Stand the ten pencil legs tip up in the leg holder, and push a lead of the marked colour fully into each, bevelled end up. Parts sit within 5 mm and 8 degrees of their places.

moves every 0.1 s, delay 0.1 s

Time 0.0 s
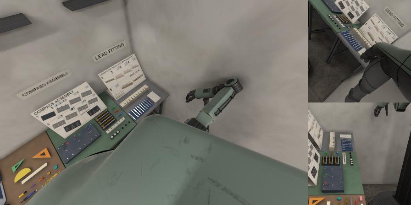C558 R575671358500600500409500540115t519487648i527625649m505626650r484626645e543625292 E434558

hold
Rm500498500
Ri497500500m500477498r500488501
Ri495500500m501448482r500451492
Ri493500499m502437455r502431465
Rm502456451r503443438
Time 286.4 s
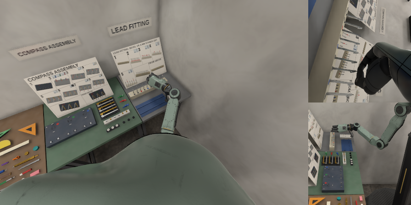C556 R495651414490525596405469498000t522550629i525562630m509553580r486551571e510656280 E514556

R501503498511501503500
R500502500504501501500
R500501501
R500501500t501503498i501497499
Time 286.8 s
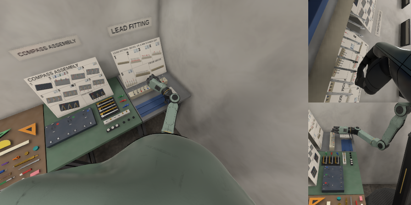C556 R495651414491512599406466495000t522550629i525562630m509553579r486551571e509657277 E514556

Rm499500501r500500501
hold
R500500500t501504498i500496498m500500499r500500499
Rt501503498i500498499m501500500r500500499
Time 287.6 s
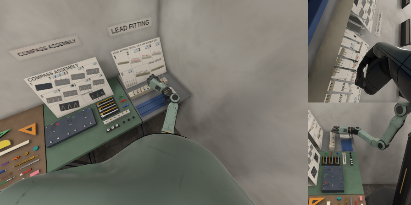C556 R496651414491512599406466495000t522550629i526562631m508553581r486550572e509657277 E514556

hold
hold
R500497500499500500500
R500495500497500499500
R499496501492499498500
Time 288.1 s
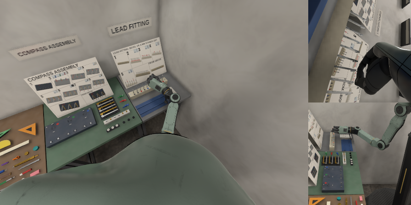C556 R496650414491512599406466496000t522550629i526562630m508553581r486550573e509657277 E514556

R498497502487499497500
R498498503482499495500
R498498503478499494500i500497499
R498498504478499495500t501504498i500497498m500500499r500500499
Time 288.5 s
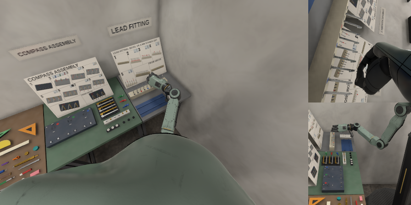C556 R495650415491531595404471500000t522550629i526562630m508553581r486550573e510655281 E514556

R498499504479500495500m500500498r500501498
R499500503483500496500
R500500501490500498500
R500501500495500499500
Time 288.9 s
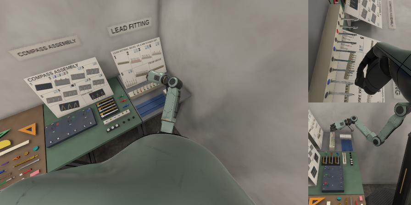C556 R495651415494558581402479507000t522550629i525561630m508553580r486551571e511650291 E514556

Rt501503498i500498499
Rm500500501r500499501
hold
Rm500500502
Rr500500501
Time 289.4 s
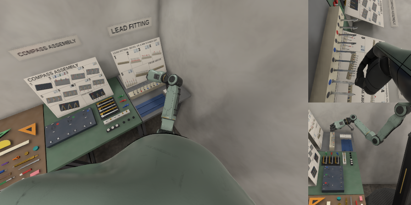C556 R495651415494561579402480508000t522549629i525561630m508553581r486550572e511650293 E514556

hold
R500501499
R500502499
R500502499
R500502500
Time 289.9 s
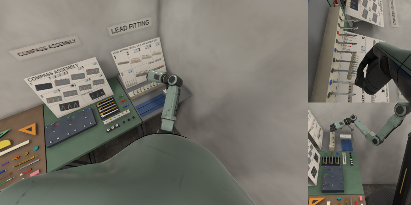C556 R495652415494561579402480508000t522549629i525561630m508553581r486550572e511650293 E514556

hold
hold
R499501501
R499501501501500500500
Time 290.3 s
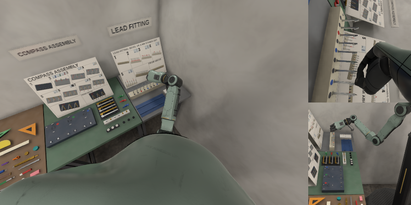C556 R495652415494561579402480508000t522549629i525561630m508553582r486550572e511650292 E514556

R500501500504500501500
R500501499508500502500
R500501498513500502500t501504498i500497499m500500499
R501501498516500503500m500500498r500500499
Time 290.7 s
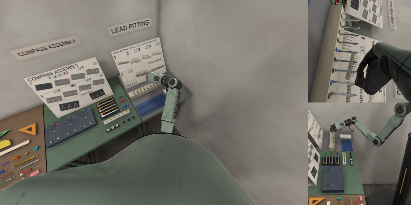C556 R494652415493554584403478506000t522549629i525561630m508553581r486550572e511651290 E514556

R501502497516501503500r500501498
R501502497516501503500
R501502497516501503500t501505498
R501502498516501503500
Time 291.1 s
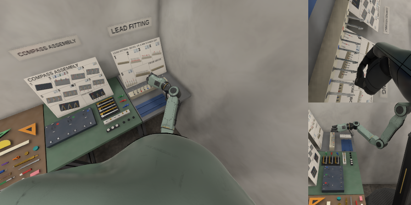C556 R495652414492532594404473501000t521549629i525561630m508553580r486551570e510655281 E514556

R501502498515501503500i501497498r500499501
R501502498513501502500
R501501499507500501500i501496498
R500501500i500497498r500501499
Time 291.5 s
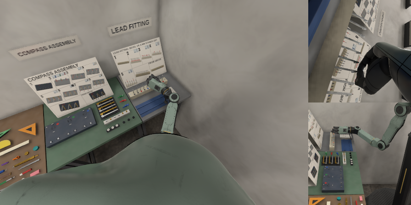C556 R495652414492513599405470496000t522550629i526561631m508553580r486550571e509657276 E514556

R500501500t501503498
Rm500500501r500500501
R500500500
hold
R501499501
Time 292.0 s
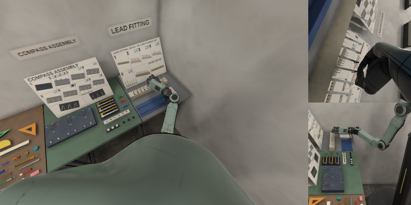C556 R495652414492512599405469496000t521550629i525561630m508553580r486550572e509657276 E514556

R502499501m500500501
hold
hold
R499501500
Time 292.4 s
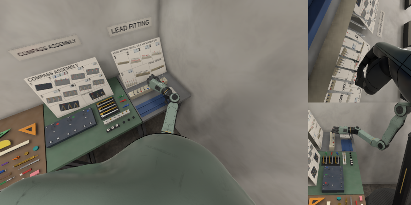C556 R496651414492512599405469496000t521550629i525561630m508553581r486550572e509657277 E514556

R498501500
R499501500
R500502499
R500502500
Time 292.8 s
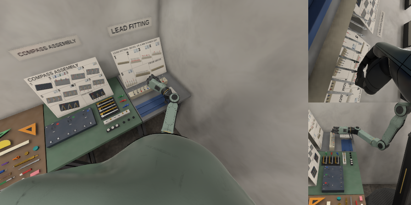C556 R495652414492512599405469496000t521550629i525561630m508553581r486550572e509657277 E514556

R499502501
Rt502504498m500500499
Ri501496498r500500499
Rm500500498
Rm500500499
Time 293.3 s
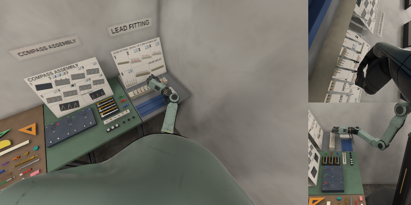C556 R495652414492512599405469496000t521550629i525561630m508553580r486550572e509657277 E514556

Rt501503498i500497498
Rt500501499i500499499m500500501
Rt500499500i500501500
hold
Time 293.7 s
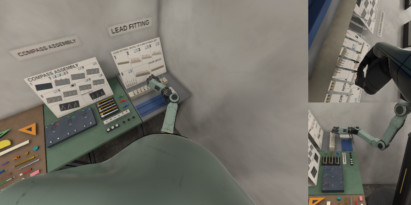C556 R495652414492512599405469496000t521550629i525562630m508553580r486550571e509657277 E514556

Rt500498500
Ri500501500
Rt500497500i499504500r500500501
Rt501493500i499507500m500500503r500499503
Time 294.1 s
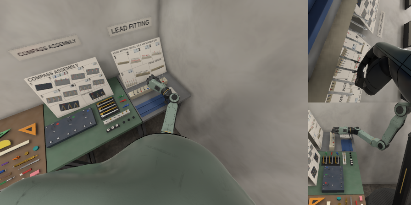C556 R495652414492512599405469496000t521548629i525563630m508553580r486550571e509657277 E514556

Rt502491500i499507500m500498504r500499505
Rt502492500m500498505r500499506
Rt501498500m500499504r500499505
Rt500502500
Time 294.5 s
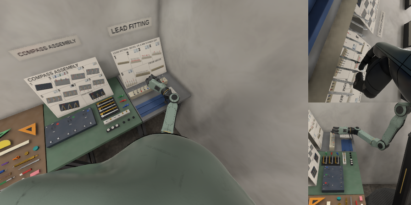C556 R495652414492512599405469496002t522540629i524571630m508551585r486549576e509657277 E514556

Rm500501502
R500498500m500501502r500500501
R500495500
R500492500m499501502
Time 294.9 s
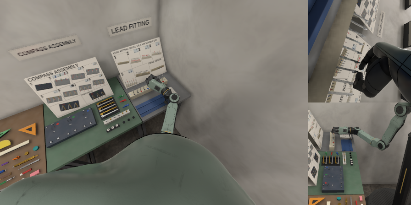C556 R495652414492512599405469496001t522542629i524571630m508552588r486548579e509657277 E514556

R500490500
R500492500
R500495500
hold
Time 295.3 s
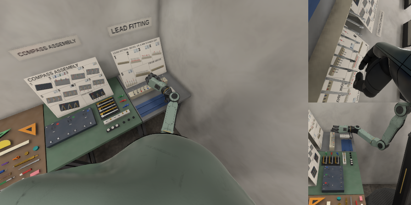C556 R495648414492512599405470496001t522542629i524571630m508552589r486548580e509657277 E514556

hold
hold
R500499500497500501500t500503500i500497500
R500498500491500501500t500505500i501495500
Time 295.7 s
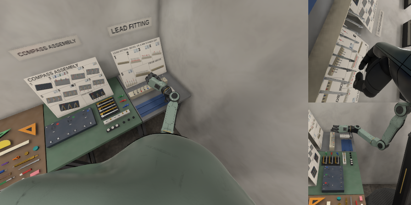C556 R495648414492513599405469496001t522542629i524571631m508553589r486548580e509657277 E514556

R500498501485499501500
R500497501480498502500t500504500i501495500
R501497501476498502500t500503500i500495500
R501496502473498502500t500504500
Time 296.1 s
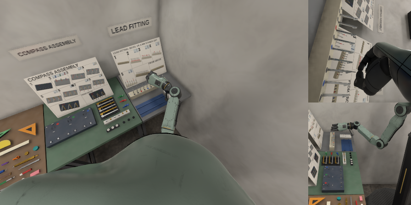C556 R495648414490536593406467502000t522547629i525565631m507553590r486548580e510655281 E514556

R501497503471498503500t501504497i501495497m500500499r500500499
R501497503470498503500t502513492i503488492m500500496r500500497
R501497503469498503500t503520487i504481487r500500496
R501497503468498503500t504522486i505479486m500500496r500500496
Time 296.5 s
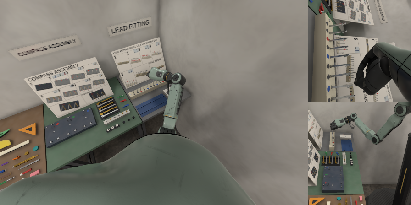C556 R495648414485572568407467514000t522549628i525562630m508553587r486548578e513648295 E514556

R500497503469498503500m500500496r500500497
R500498504470498503500r500500497
R500498503471498503500m500500496r500501497
R501498503475498502500t504522486m500500496r500501497
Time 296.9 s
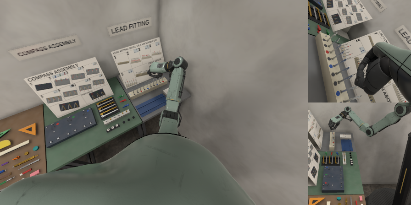C556 R495649414479594528408472526000t522549628i525562630m508553582r486548573e517634314 E514556

R500500503481498501500i505481487r500501497
R499505502489499501500t504521486i504481487m500500497r500501497
R499507502495500500500t504521487m500501497
Ri504482488r500502498
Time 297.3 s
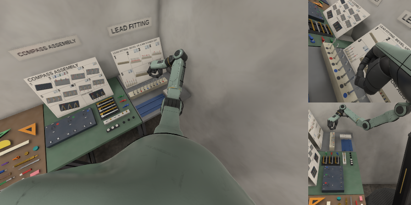C556 R495650413477597504408477530000t522549629i525562630m508553578r486550569e519621325 E514556

Rt504520487
R500500500t503518488i503484489m500500501r500501500
hold
Rt503519488i503483489r500499501
hold
Ri503483489
Rt503518489i503484490
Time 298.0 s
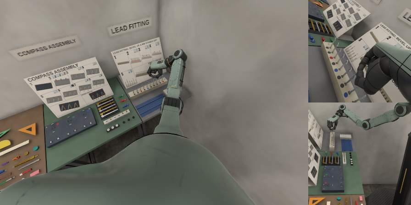C556 R495651414478597503407478530000t522550629i526562630m508554577r486551569e519620326 E514556

hold
Rt503517489m500500501
Ri503485490
Rr500500501
R500501500i503484490
R500503500t503518489
R500503500
R500502500t503517489i503485490
